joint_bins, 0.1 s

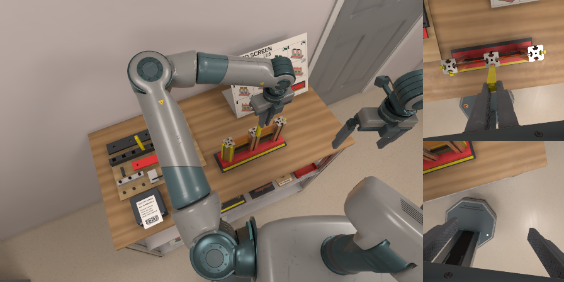R joints 108 47 -74 136 -60 100 -87, 380 -204 378, 0 0 -100, 0 -100 0, 128. L joints 116 25 -104 115 -71 79 109, 504 64 308, 2 1 -100, 41 -91 0, 11. Torso joints 791. Base. Camera 24 229 1084, 46 3 -89, 1 -100 -3

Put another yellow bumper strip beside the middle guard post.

128 128 128 128 128 128 128 255 127 128 128 128 127 127 128 0 128 128 128 128
